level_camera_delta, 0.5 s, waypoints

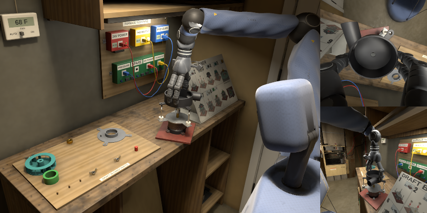R 103 460 1124, -5 100 0, -44 -2 -90, 119, tips 0 -73 177, 15 69 179, -15 69 178. Base. Camera 654, 2 42 91, 100 -4 0

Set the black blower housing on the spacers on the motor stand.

R502535499500500500485t500532500i500476500m500474500 B500500500
